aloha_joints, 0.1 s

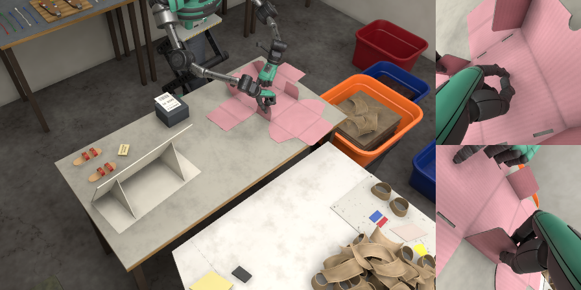R joints 49 17 -30 61 65 -69 -86, 627 -111 49, 37 0 -93, -1 100 -1, 0, tips 15 40 124, 17 52 126, 6 43 70, -10 40 62, -21 39 57. L joints 46 22 -49 84 60 -77 -39, 482 36 22, -3 17 -98, -16 97 18, 0, tips 33 -78 95, 29 -109 121, 5 -40 64, -10 -38 58, -22 -38 54. Torso joints 286. Base. Camera 1417 -1198 1341, -47 45 -76, 69 72 1
[0.796, 0.384, -0.863, 1.471, 1.054, -1.346, -0.685, 0.00, 0.033, -0.078, 0.095, 0.029, -0.109, 0.121, 0.005, -0.040, 0.064, -0.010, -0.038, 0.058, -0.022, -0.038, 0.054, 0.862, 0.301, -0.531, 1.073, 1.130, -1.201, -1.496, 0.00, 0.015, 0.040, 0.124, 0.017, 0.052, 0.126, 0.006, 0.043, 0.070, -0.010, 0.040, 0.062, -0.021, 0.039, 0.057, 0.286, 0.000, 0.000, 0.000]

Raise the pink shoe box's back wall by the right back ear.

[0.804, 0.372, -0.884, 1.450, 1.026, -1.354, -0.671, 0.00, 0.033, -0.079, 0.094, 0.028, -0.111, 0.121, 0.005, -0.040, 0.064, -0.010, -0.038, 0.059, -0.022, -0.038, 0.054, 0.864, 0.302, -0.530, 1.072, 1.132, -1.205, -1.497, 0.00, 0.019, 0.070, 0.110, 0.023, 0.021, 0.109, 0.006, 0.043, 0.067, -0.010, 0.040, 0.059, -0.021, 0.040, 0.055, 0.285, 0.000, 0.000, 0.000]
